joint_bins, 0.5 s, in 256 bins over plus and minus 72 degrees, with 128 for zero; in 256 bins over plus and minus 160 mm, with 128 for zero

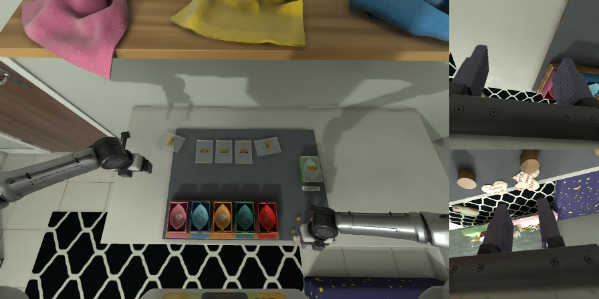R joints 52 65 -123 122 59 -58 72, 124 -329 52, -45 -2 -89, -5 -100 4, 32. L joints 63 66 -96 116 65 -69 55, 392 335 167, 0 0 -100, -1 -100 0, 81. Torso joints 499. Base. Head 0 69. Camera 216 0 822, 36 0 -93, 0 -100 0

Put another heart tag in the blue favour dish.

126 128 128 122 134 131 115 88 128 128 128 128 128 128 128 219 128 128 128 128 128 128
